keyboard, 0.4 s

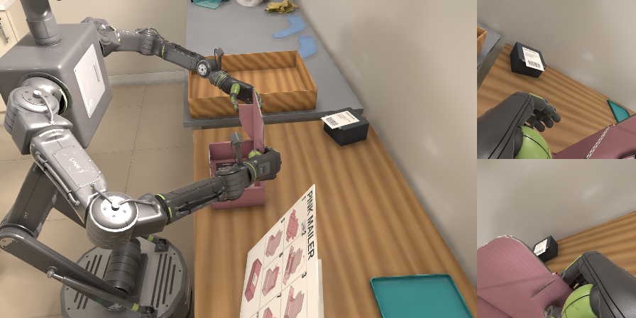R 50 691 899, -7 34 94, 100 3 6, 4, tips 14 30 124, 21 48 125, 5 50 124, -12 52 120, -28 56 108. L 10 693 1140, 17 34 -93, -95 -18 -24, 54, tips 15 -12 124, 21 -81 125, 4 -81 125, -12 -82 122, -27 -84 110. Base. Camera 1639, -2 62 78, 100 3 0

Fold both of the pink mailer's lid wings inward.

R> x4 thumb 1 9 -5 index -1 -5 -3 middle 0 -3 -2 ring 0 -1 0 L> d15 f1 s1 e3
